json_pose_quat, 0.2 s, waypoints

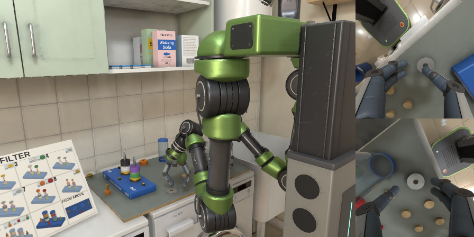R 432 -168 62, 0 0 -100, -91 41 0, 64, tips 0 -41 145, 12 40 147, -12 40 147. L 412 134 55, -3 -2 -100, 71 71 -4, 30, tips 0 24 145, 12 -23 147, -12 -24 147. Base. Camera -416 737 546, 79 -58 -21, -60 -80 -3
{"right": {"position": [0.432, -0.168, 0.062], "rotation": [0.000, 0.544, -0.839, 0.002], "gripper": 0.064, "thumb": [0.000, -0.041, 0.145], "index": [0.012, 0.040, 0.147], "middle": [-0.012, 0.040, 0.147]}, "left": {"position": [0.412, 0.134, 0.055], "rotation": [0.011, -0.383, -0.923, 0.016], "gripper": 0.030, "thumb": [0.000, 0.024, 0.145], "index": [0.012, -0.023, 0.147], "middle": [-0.012, -0.024, 0.147]}, "base": [0.000, 0.000, 0.000]}

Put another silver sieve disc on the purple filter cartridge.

{"right": {"gripper": 0.065, "middle": [-0.012, 0.040, 0.146]}, "left": {"position": [0.413, 0.131, 0.055], "rotation": [0.009, -0.383, -0.923, 0.020], "thumb": [0.000, 0.023, 0.145], "index": [0.012, -0.024, 0.147]}}
